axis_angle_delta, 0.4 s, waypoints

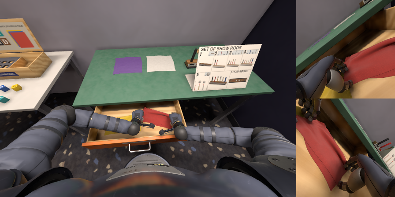R 401 -199 686, 16 -19 -97, 99 6 15, 45, tips 15 17 125, 21 77 125, 4 76 125, -13 77 122, -27 78 109. L 444 26 687, 20 -9 -98, -98 7 -20, 31, tips 17 -23 125, 21 -69 125, 4 -69 125, -12 -70 122, -28 -72 109. Base. Head -3 54. Camera 122 -4 1381, 58 -3 -81, -5 -100 0

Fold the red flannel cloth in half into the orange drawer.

right position: 0.0 0.0 -0.2; rotation: -0.48 -0.47 0.74 0.1; gripper: 4.8; thumb: -0.1 -0.4 0.0; index: 0.0 0.0 0.0; middle: 0.0 0.1 0.0; ring: 0.0 0.0 0.0; little: 0.0 0.0 0.0
left position: -0.4 -0.2 -0.2; rotation: 0.38 -0.02 -0.93 6.4; gripper: 2.8; thumb: -0.2 -0.2 0.0; index: 0.0 0.1 -0.1; middle: 0.0 0.0 -0.1; ring: 0.0 0.1 0.0; little: 0.0 0.1 0.0
base: 0.0 0.0 0.0
